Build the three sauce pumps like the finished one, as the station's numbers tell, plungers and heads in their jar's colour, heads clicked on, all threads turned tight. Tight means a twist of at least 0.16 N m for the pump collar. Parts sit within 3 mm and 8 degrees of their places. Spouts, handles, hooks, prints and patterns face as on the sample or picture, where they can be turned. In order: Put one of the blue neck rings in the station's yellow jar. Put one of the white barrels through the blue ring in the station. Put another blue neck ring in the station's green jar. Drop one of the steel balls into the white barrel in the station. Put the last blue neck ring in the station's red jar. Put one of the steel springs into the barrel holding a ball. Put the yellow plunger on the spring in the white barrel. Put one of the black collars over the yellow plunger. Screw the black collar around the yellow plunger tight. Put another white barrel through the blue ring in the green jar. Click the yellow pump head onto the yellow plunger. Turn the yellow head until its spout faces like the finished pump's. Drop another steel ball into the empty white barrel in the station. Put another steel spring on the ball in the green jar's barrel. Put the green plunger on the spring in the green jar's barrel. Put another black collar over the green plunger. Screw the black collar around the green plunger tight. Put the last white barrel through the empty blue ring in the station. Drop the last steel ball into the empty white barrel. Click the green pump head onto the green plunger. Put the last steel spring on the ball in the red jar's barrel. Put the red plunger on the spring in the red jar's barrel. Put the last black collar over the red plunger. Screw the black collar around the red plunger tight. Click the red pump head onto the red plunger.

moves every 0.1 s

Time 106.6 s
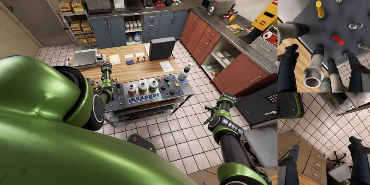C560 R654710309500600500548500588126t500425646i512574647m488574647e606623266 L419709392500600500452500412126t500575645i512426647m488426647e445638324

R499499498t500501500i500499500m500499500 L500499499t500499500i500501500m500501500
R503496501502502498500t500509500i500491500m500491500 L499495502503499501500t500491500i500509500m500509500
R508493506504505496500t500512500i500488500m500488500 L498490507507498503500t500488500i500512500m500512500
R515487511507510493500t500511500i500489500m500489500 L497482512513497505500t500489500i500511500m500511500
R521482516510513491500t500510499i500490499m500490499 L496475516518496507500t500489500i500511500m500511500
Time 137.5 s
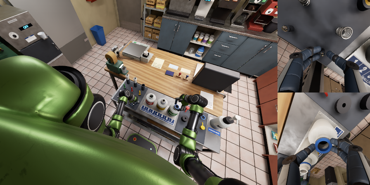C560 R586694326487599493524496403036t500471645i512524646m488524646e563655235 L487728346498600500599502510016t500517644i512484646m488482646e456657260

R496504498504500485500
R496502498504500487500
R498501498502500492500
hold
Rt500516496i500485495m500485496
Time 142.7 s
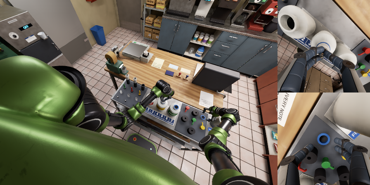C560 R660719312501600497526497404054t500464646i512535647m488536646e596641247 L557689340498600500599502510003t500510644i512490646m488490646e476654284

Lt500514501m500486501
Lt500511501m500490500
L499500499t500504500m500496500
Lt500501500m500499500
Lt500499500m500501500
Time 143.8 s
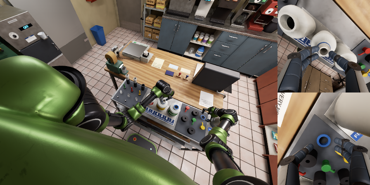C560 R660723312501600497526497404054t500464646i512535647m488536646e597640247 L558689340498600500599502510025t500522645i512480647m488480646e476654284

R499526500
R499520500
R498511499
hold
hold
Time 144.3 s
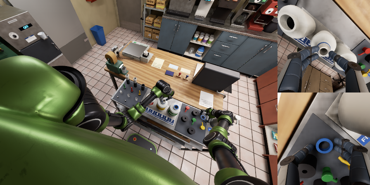C560 R660730312501600497526497404054t500464646i512535647m488536646e601637250 L558689340498600500599502510025t500522645i512480647m488480646e476654284

hold
hold
hold
R498501499t500505500i500495500m500495500 L498494500
L494489501
Ri500495500 L483488506
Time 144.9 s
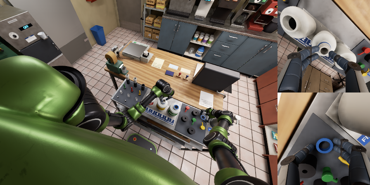C560 R660730312501600497526497404049t500466645i512531647m488532646e601637250 L557687340498600500599502510025t500522645i512480647m488480646e476654284

Rt500505500i500495500m500495500 L469492511
Rt500505500i500495500m500495500 L454498517
Rt500505500i500495500m500495500 L444503521499501501500
Rt500505500i500495500m500495500 L439506523
R498500498t500505500i500495500m500495500 L438509523
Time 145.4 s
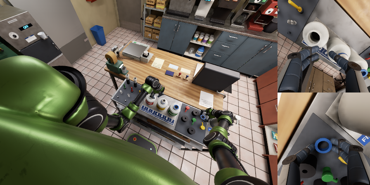C560 R660730312501600497526497404040t500469646i512525647m488527647e601637250 L537687348498600500600502509025t500522645i512480647m488480646e469655282

R498495498t500501500i500498500m500501500 L438511523500500501500
R497486499499499500500t500507499i500496499m500496499 L438513523
R493470503t500513496i500491497m500491497 L438514523500500502500
R487456509500498500500t500519494i500487496m500486496 L437515523
R474449516t500517494 L437516523
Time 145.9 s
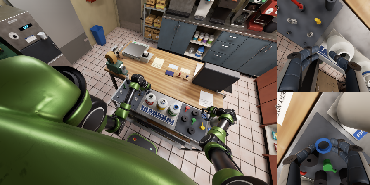C560 R657721314501600497528497404036t500472645i512525647m488526646e597640248 L511693358497600499600503509025t500522645i512480647m488480646e462656279

R463450523500498500500t500517495i500485495m500485496 L438517523
R452455528500498500500 L439518523
R447461530 L439519523500500502500
R442466530500498500500 L440521523
R440470530500498501500 L442524522
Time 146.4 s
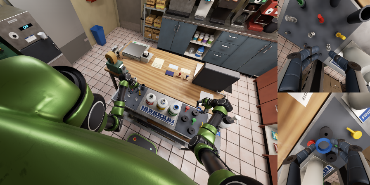C560 R638703326501600497530497405036t500472645i512525647m488526646e585646246 L486701368496600499599504509025t500522645i512480647m488480646e459656281

R438474529500498501500 L449527519
R436477527500498501500 L457529515
R435479525500498500500 L471527510501500501500
R434480523500498500500 L484522505
R433481522500498500500 L493512501
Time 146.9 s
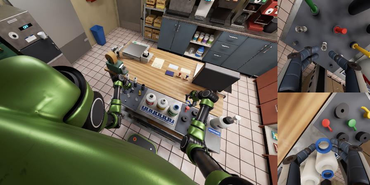C560 R614695336502600497533496406036t500472645i512525647m488526646e574649247 L472711373495600499599505509025t500522645i512480647m488480646e458656285

R432483520500497501500 L498505499
R432485518
R431485517500498501500
R431486515500498501500
R430488513500498500500
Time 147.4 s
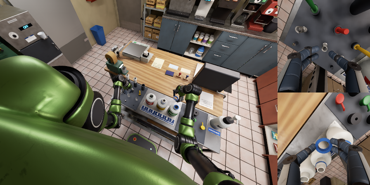C560 R582688345501600496536496407036t500472645i512524647m488526646e565650249 L472713373495600500599505509025t500522645i512480647m488480646e457656285

R429489511501498500500
R429490509501498500500
R428491507501498501500
R428493504500498501500
R428495502500498501500
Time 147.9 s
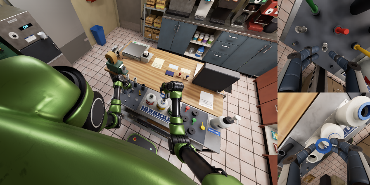C560 R555685349502600497538497408036t500472645i512524647m488526646e557650250 L472713373495600500599505509025t500522645i512480647m488480646e458656285

R429498500500498501500
R433502498500498501500
R440507496500498500500
R457512495500498500500
R474514496
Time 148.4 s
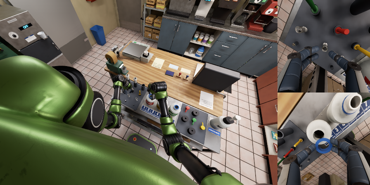C560 R528687348502600497541496409036t500472645i512524647m488526646e549650251 L472713373495600500599505509025t500522645i512480647m488480646e458656285

R489511497
hold
hold
hold
hold
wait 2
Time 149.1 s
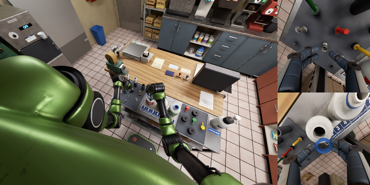C560 R526689348501600497542496409036t500472645i512524647m488526646e548650250 L472713373495600500599505509025t500522645i512480647m488480646e458656285

R502499497 L502499498
hold
hold
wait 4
Rt500515496
hold
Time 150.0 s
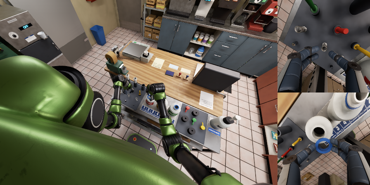C560 R526689348501600497542496409036t500472645i512524646m488526646e548650250 L472713373495600500599505509025t500522645i512480647m488480646e458656285

hold
R504501502499500503500 L501505497
R508503506498500506500 L502512496
R511504509497500508500 L502522496
R512504511496500508500 L502528497
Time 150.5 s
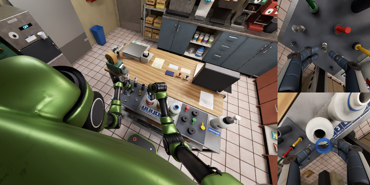C560 R528690349496600495542497409036t500472645i512524646m488525646e550649252 L473716373495600500599505509025t500522645i512480647m488480646e458656284

R512504511496500508500 L501527498
R512504510496500508500 L501521498
R509505506498500506500 L500512498
R505506502
R503506500501500500500
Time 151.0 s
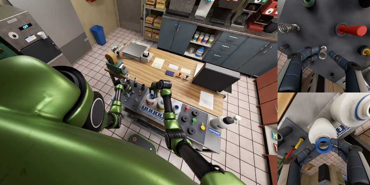C560 R531692353487599490542496409036t500472645i512524646m488525646e552647257 L473725372495600500599505509025t500522645i512480647m488480646e458656284

R502505499502500497500
R499504498505500491500
R497504497507500486500
R497502497506500487500
hold
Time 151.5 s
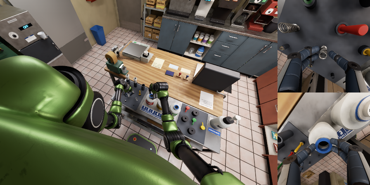C560 R531695353499600496542497409036t500472645i512524646m488525646e550649254 L473725372495600500599505509025t500522645i512480647m488480646e458656285

hold
L501499499
hold
hold
Rt500508498i500493498m500493498 Lt500496500i500505500m500504500
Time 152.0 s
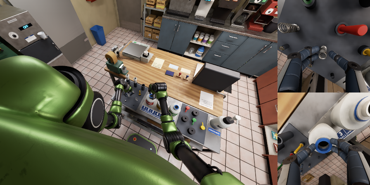C560 R531695353501600497542497409036t500471645i512524646m488525646e549649253 L473725372495600500599505509024t500522645i512480647m488480646e458656285

R500500498t500500501i500499500m500499500 L500500499
Rt500499500i500502500m500502500 Lt500496500m500504500
Rt500498500i500503500m500503500 Lt500496500i500505500m500504500
R501500499t500497499i500504500m500504500 Lt500496500i500505500m500504500
R501499499t500492500i500511500m500509500 Lt500496500i500505500m500504500
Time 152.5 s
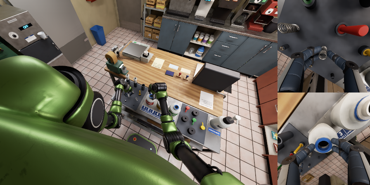C560 R531695353502600497542497409042t500468645i512527646m488528646e549649253 L473725372495600500599505509014t500517645i512486647m488485646e458656285

R501493499t500488500i500513500m500511500 Lt500501500i500500499m500502500
R502487498t500492500i500510500 L501498498t500495498i500504498m500503499
R511482493t500497500 L501492498t500489495i500509496m500507497
R524481485 L501484498t500484493i500512495m500510495
R539482477 L505469495t500486494m500511496
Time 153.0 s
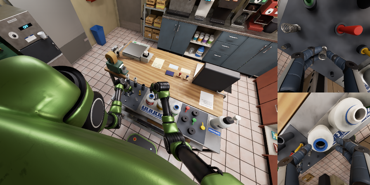C560 R536689351501600497542497409062t500459645i512539647m488539646e551649252 L473722372495600500599505509010t500514644i512488646m488486646e458656284

R551484470 L512456490i500511496m500511496
R557486466 L524449482
R560488465 L536450474
R561490465500500500500 L546454470
R561492465 L551459468
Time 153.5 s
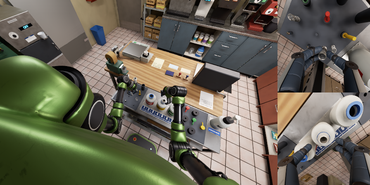C560 R560684338501600498542497409062t500459645i512539647m488539646e557653242 L485703364494600500599506509010t500514644i512488646m488486646e459657278

R561494465500500500500 L555464468
R561496465 L557467469
R561499465500500500500 L560469470
R561503465 L561471471
R560508465 L563473472
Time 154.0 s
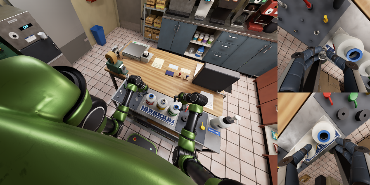C560 R585684324500600498542498409062t500459645i512539647m488539646e561655233 L510689352494600500599506509010t500514644i512488646m488486646e460657275

R559513466 L563475474
R556522467 L565476476
R552531469 L566477478
R545541474501500500500 L567479480
R537549479 L567481481
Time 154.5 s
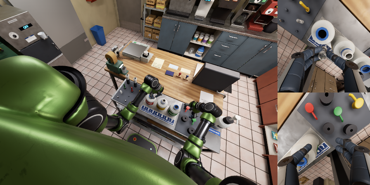C560 R606694312500600498542498409062t500459645i512539647m488539646e564656229 L535681344494600500599506509010t500514644i512488646m488486646e468656281

R526554484 L564485484
R516554490 L558490487
R507544494 L542498492
R502531497 L526504495
R500516498 L511506497
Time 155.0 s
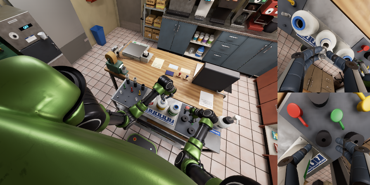C560 R613715308500600499542499409062t500459645i512539647m488539646e564656227 L557678339494600500599506509010t500514644i512488646m488486646e479653286

L503503499
R498501499
hold
hold
hold
Lt500488496m500512495
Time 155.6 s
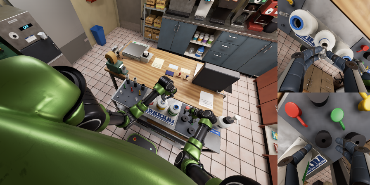C560 R613716308500600499542499409062t500459645i512539647m488539646e564656227 L558679339495600500599505509010t500514644i512488646m488486646e480653286

R499499500
R498499501 L498499500
hold
hold
hold
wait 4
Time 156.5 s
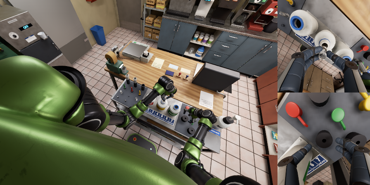C560 R613716308500600499542499409062t500459645i512539647m488539646e564656227 L558679339495600500599505509010t500514645i512488646m488487646e480653286

R499505499 L499503501498500500500
R499511498 L500508503497500500500
R499520498 L500511503497500500500
R499526499 L500513502
R499525499 L500512501
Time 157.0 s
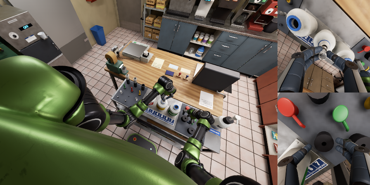C560 R613723308500600499542499409062t500459645i512539647m488539646e564656227 L558682340494600497599506509010t500514645i512488646m488487646e480652287

R499520499 L499511500
R499511499
L499503499
hold
hold
hold
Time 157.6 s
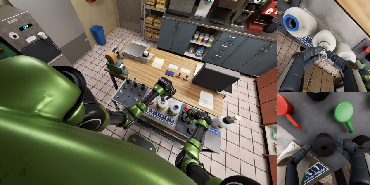C560 R613727308500600499542499409062t500459645i512539647m488539646e565656228 L558685340494600497599506509010t500514645i512488646m488487646e480653287

L499503499
L499507499
L499509499
L499509499
hold
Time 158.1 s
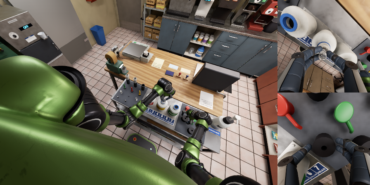C560 R613727308500600499542499409062t500459645i512539647m488539646e565656228 L558688340494600497599506509010t500514645i512488646m488487646e479653287

hold
hold
hold
Lt500494498i500505499m500506498
Lt500501500i500501500m500501500
Lt500501500i500499500m500498500
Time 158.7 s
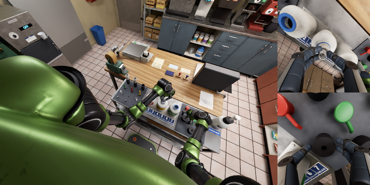C560 R613727308500600499542499409062t500459645i512539647m488539646e565656228 L558688340494600497599506509011t500515645i512487647m488486646e479653286

L498498500t500502500i500497500m500497500
L497493501t500503500i500496500m500496500
L493489503t500507500i500491500m500493500
L482489511
L469492520t500504500
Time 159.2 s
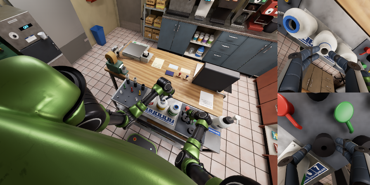C560 R613727308500600499542499409062t500459645i512539647m488539646e565656228 L556686341495600497599506509025t500522645i512480647m488480646e479653287

L455499529
L447504535
L442510537501500500500
L441512538
L442514538
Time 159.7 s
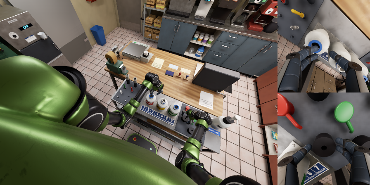C560 R613727308500600499542499409062t500459645i512539647m488539646e565656228 L536688356495600497599505509029t500523645i512477647m488478646e472654288

L443516538501500500500
L443518538
L444519537502500501500
L447521534
L454523530
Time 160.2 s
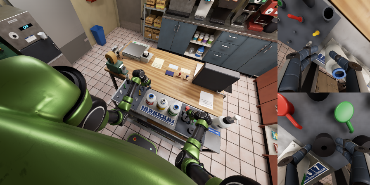C560 R613727308500600499542499409062t500459645i512539647m488539646e565656227 L512696372495600499599505509029t500523645i512477647m488478646e466654291

L467522521
L480519512501499500500
L491512504
hold
hold
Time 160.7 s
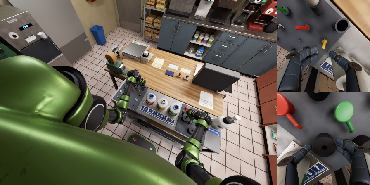C560 R613727308500600499542499409062t500459645i512539647m488539646e565656227 L503703377495600499599505510029t500523645i512477647m488478646e465654293

L500500499
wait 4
L500499499
hold
hold
L500499499
hold
hold
L499506500t500495500i500505500m500504500
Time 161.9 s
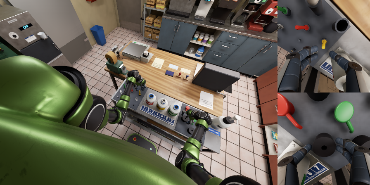C560 R613727308500600499542499409062t500459645i512539647m488539646e565656227 L504703377495600499599505510028t500523645i512477647m488478646e465654293

L499514500
L499524500500501500500i500505500m500504500
L499530500t500498499i500502499
L499529500t500493498i500506498m500505499
L499523499t500498500i500502500m500501500
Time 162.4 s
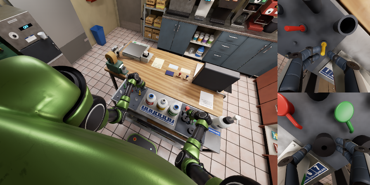C560 R613727308500600499542499409062t500459645i512539647m488539646e565656227 L503713378495600499599505509015t500516644i512484646m488484646e465653293

L500513499t500495499i500505499m500504499
Lt500503501i500498501m500499501
L500501498t500503501
hold
hold
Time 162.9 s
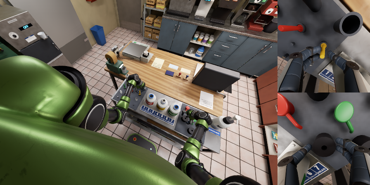C560 R613727308500600499542499409062t500459645i512539647m488539646e565656227 L503716378495600499599505509017t500518645i512484646m488483647e465653293

L499500499t500496500i500504500m500505500
hold
Lt500495500i500505500m500506500
L500500500t500496500i500505500m500506500
Lt500496500i500505500m500506500
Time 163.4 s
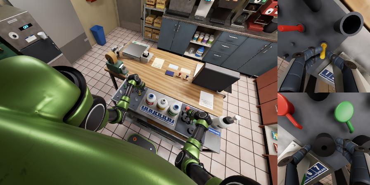C560 R613727308500600499542499409062t500459645i512539647m488539646e565656227 L503716378495600499599505509006t500512645i512489647m488490647e465653293

Lt500495500i500505500m500506500
Lt500500501i500505500m500505499
L500498499t500499500i500503500m500502499
L499493499t500496498i500502498m500504498
L499485499t500492496i500504497m500506497
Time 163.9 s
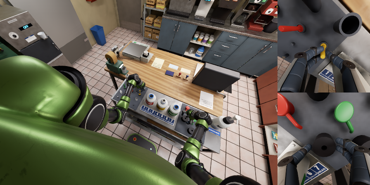C560 R613727308500600499542499409062t500459645i512539647m488539646e565656227 L503715378495600499599505509001t500511646i512492647m488493647e465653293

L500470498t500491496i500506497m500507497
L503456498
L511445496
L519440493
L530442488
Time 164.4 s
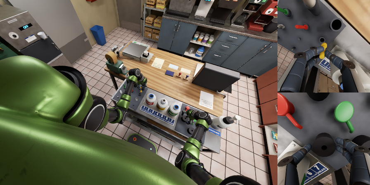C560 R613727308500600499542499409062t500459645i512539647m488539646e565656227 L506698377495600500599505509000t500509645i512492646m488494646e466653294

L539447483
L547455478
L551460474
L553467470
L554471466t500496498i500504498m500504498
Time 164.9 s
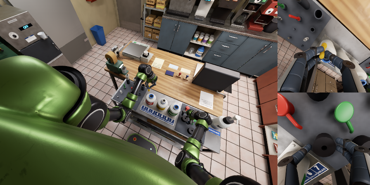C560 R613727308500600499542499409062t500459645i512539647m488539646e565656227 L525679368494600500599506509000t500509645i512492646m488495646e472652295

L554475462
L553478459
L551481456
L548484454
L543487454
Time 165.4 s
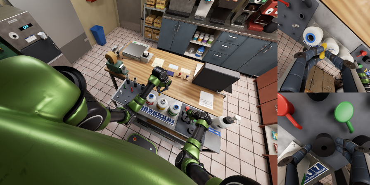C560 R613727308500600499542499409062t500459645i512539647m488539646e565656228 L548670352494600500599506509000t500509645i512492646m488495646e480651293

L537491457
L525497467
L515502478
L506504489
hold
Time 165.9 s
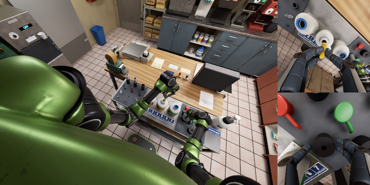C560 R613727308500600499542499409062t500459645i512539647m488539646e564656228 L558669339494600500599506509000t500509645i512492646m488495646e483651289

hold
L499500499
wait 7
L498499499
hold
hold
hold
L498504501500500502500
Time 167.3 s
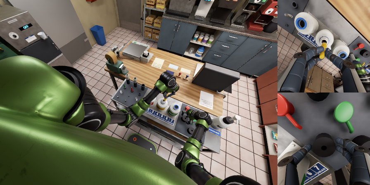C560 R613727308500600499542499409062t500459645i512539647m488539646e565656228 L558670339495600499599505509000t500509645i512492646m488495646e483651289

L498508503500500503500
L499511503500500503500
L499512502
L499512500501500501500
L499511499
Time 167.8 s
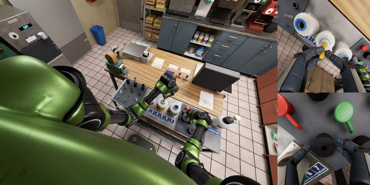C560 R613727308500600499542499409062t500459645i512539647m488539646e565656228 L558675340491600500599509509000t500509645i512492646m488495646e483651289

L499507499
hold
hold
hold
L498506500t500494498
L498512499t500493497i500505498m500505498
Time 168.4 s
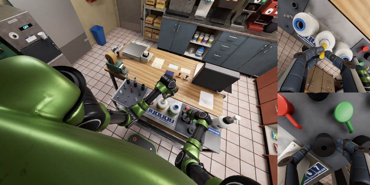C560 R613727308500600499542499409062t500459645i512539647m488539646e565656228 L558676340491600500599509509000t500509644i512492646m488495646e483651288

L498515499i500506498
L498515499
hold
hold
hold
